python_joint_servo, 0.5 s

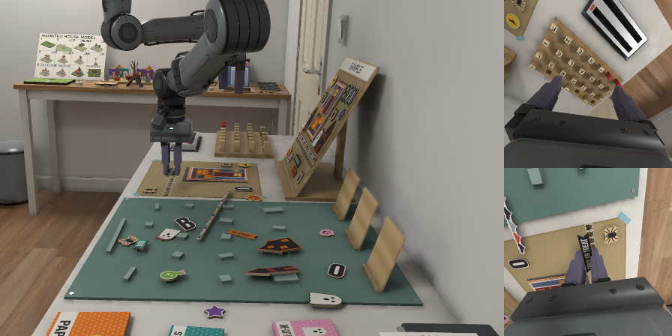R joints 2 35 -84 106 -17 -71 42, 77 -83 853, 1 0 -100, -86 51 -1, 16. L joints 0 0 2 101 0 -101 -2, 430 259 993, 0 0 -100, 0 100 0, 94. Torso joints 738. Base. Camera -387 -1173 1214, 52 81 -29, 85 -53 4
right.servo_j([0.038, 0.603, -1.461, 1.851, -0.299, -1.243, 0.726])
right.gripper.move(0.016)
left.servo_j([-0.003, 0.000, 0.033, 1.770, -0.002, -1.767, -0.031])
left.gripper.move(0.094)
torso.move(0.738)
base.move(0.000, 0.000, 0.000)

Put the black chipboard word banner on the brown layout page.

right.servo_j([0.065, 0.313, -1.457, 1.587, -0.326, -1.271, 0.728])
right.gripper.move(0.010)
left.servo_j([-0.004, -0.001, 0.033, 1.770, -0.002, -1.766, -0.031])
